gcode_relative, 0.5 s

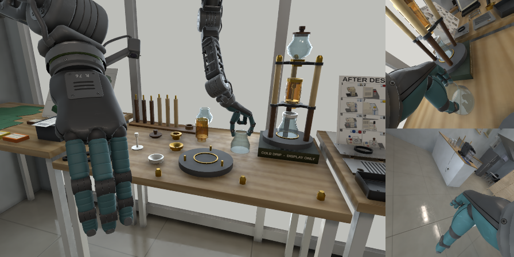R 592 -263 988, 0 0 -100, 100 0 0, 96, tips 15 -12 123, 21 106 124, 4 106 125, -13 107 122. L 126 316 820, 1 2 -100, -25 -97 -2, 51, tips 15 -11 124, 24 -77 126, 6 -78 125, -10 -40 66. Base. Camera 859 -290 1146, -84 44 -32, 46 89 1

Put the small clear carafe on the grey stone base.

T2 G91 G1 X3.0 Y-4.1 Z10.1 A0.0 B0.0 C-1.6 S32.2
T2 M100 (thumb) 1.8 -20.3 -3.2
T2 M100 (index) -0.8 8.2 -1.7
T2 M100 (middle) -0.7 11.6 -2.6
T2 M100 (ring) 0.0 -0.1 -4.6
